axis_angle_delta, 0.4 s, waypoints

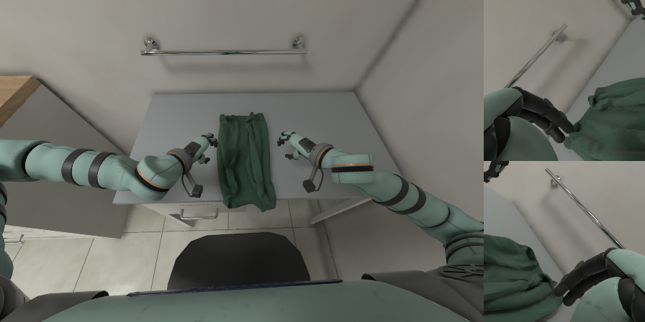R 426 -156 310, 36 21 -91, 81 42 42, 30, tips 13 18 104, 18 61 105, 4 61 105. L 427 75 311, 37 -20 -91, -80 43 -42, 36, tips 13 -15 104, 18 -64 105, 4 -64 105. Base. Head -3 52. Camera 149 -4 731, 50 -3 -87, -5 -100 1

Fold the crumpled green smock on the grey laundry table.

right position: -0.8 0.0 0.4; rotation: 0.04 -1.00 0.00 0.6; gripper: 3.0; thumb: 0.0 0.0 0.0; index: 0.0 0.0 0.0; middle: 0.0 0.0 0.0
left position: -0.8 0.0 0.4; rotation: 0.07 -0.99 0.08 0.6; thumb: 0.0 0.0 0.0; index: 0.0 0.0 0.0; middle: 0.0 0.0 0.0
base: -9.2 0.0 0.0
